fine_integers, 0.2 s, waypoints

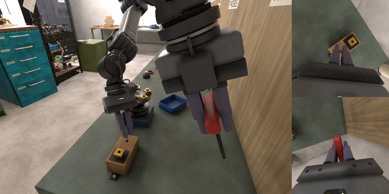R 576 -219 278, 41 2 -91, 91 -1 41, 21. L 371 -93 90, 34 -34 -88, -71 -70 0, 12. Base. Camera 526 -423 424, -24 84 -50, 96 28 1
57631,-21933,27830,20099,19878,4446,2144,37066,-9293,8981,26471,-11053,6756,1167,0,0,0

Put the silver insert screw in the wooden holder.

57662,-21925,27883,20098,19879,4455,45,37066,-9132,8538,26475,-11045,6772,0,-1,8,0
